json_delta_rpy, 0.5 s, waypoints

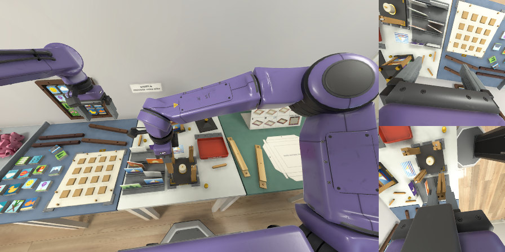R 370 46 277, 0 0 -100, -100 -1 0, 21. L 541 300 351, 0 0 -100, 0 100 0, 94. Base. Camera 129 -9 701, 67 -8 -74, -11 -99 0

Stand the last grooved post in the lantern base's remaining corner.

{"right": {"position": {"x": 0.2, "y": 0.8, "z": -90.7}, "rotation": {"roll": -1.0, "pitch": -0.2, "yaw": -0.1}, "grip": 0.19}, "left": {"position": {"x": 0.2, "y": -0.1, "z": -0.1}}}
